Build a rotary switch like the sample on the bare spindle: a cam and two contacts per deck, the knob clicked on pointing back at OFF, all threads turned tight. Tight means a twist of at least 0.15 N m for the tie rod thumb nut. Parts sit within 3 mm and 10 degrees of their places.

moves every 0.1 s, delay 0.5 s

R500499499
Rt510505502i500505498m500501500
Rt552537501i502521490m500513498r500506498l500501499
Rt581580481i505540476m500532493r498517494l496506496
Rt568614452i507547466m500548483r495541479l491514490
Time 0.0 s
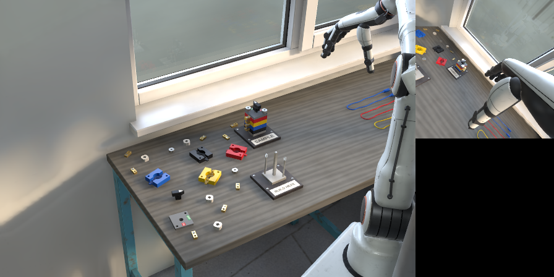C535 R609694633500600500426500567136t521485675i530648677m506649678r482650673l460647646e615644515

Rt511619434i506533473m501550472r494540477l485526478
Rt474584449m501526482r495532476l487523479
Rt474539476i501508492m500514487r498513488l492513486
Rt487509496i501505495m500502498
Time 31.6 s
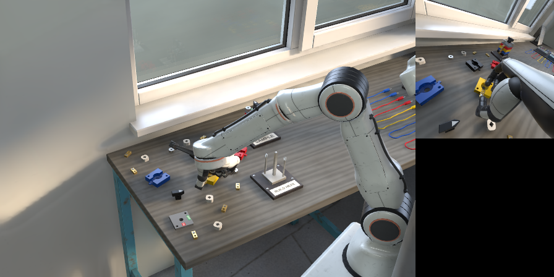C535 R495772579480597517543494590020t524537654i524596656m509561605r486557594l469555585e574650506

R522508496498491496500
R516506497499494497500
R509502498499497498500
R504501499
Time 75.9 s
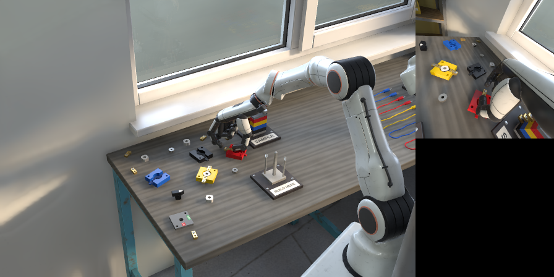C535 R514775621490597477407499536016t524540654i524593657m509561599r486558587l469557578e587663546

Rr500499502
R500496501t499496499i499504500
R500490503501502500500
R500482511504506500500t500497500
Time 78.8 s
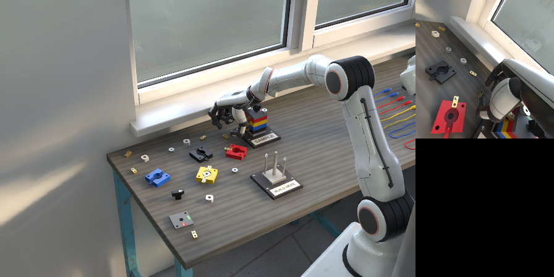C535 R513772642491600499423493563021t524537655i524597656m509562605r486557594l470555584e586662544

hold
hold
hold
hold
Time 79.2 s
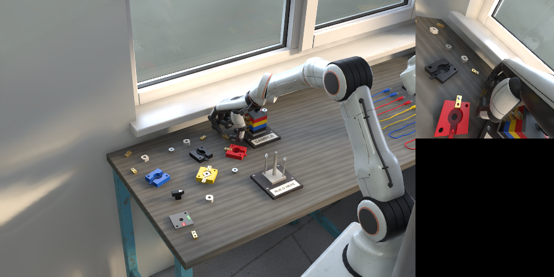C535 R513777642491600499425494566021t524537655i524597656m509562605r486557594l470555584e585662544

hold
Rt500507500i500495500
hold
Ri500495500
Rt500501500i500495500
Ri500495500
Rt500501500i500495500
Rt500503500i500495500
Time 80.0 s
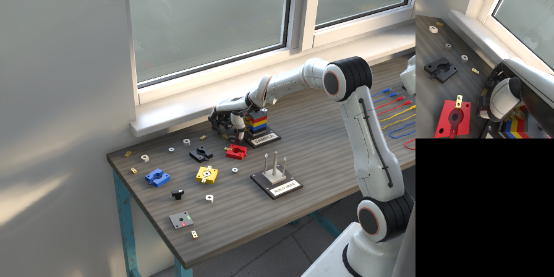C535 R513777642491600500425493566016t524541655i524594656m509562605r486557594l470555584e585662544

Rt500504500i500495500
Rt500501499i500498499
Rt501504497i501495497m500500497r499501497l500501498
Rt501508495i501492495m500499495r500500496l501500496
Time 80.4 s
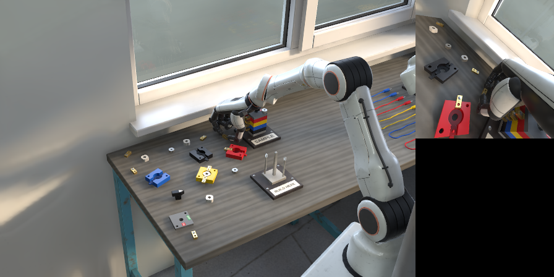C535 R513777642491600500425493566011t524543655i525588657m509562605r486557594l470555584e585662544

Rt501509496r500500496l501501496
Rt501511496i502491496m500500495r500500496l501501496
Rm500500495r500500496l501501496
Rm500500496r500501496l500501497
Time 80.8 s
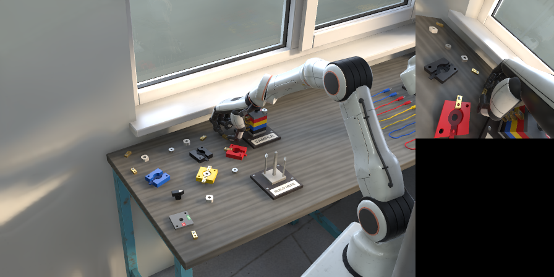C535 R512777642491600500425493566009t524544655i525586657m509562605r486557594l470555584e585662544

Rt501510496m500500496r500501496l500501497
Rm500500496r499501496l500501497
Rm500500496r499501496l500501497
Rm500501496l500501497
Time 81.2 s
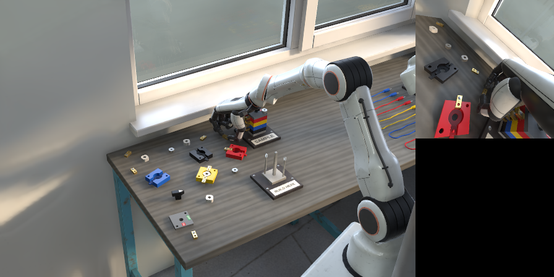C535 R513777642491600500425493566009t524544655i525586657m509562599r486557588l470557579e585662544

R500496499500501500500r500502498
R500491498500502500500
R498486496500505500500m500502499r500502499
R497483494499510500500
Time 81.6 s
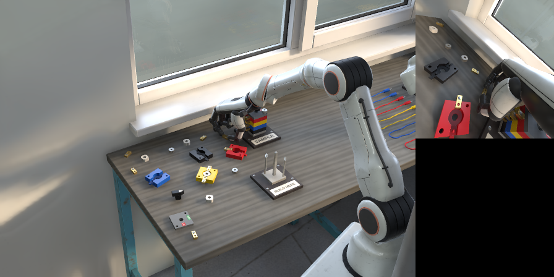C535 R513777642491600500425493566009t524544655i526586657m509561593r486558583l470558575e585662544

R495481493499514500500
R495482493500514500500
R495490493500512500500
R496498494500511500500
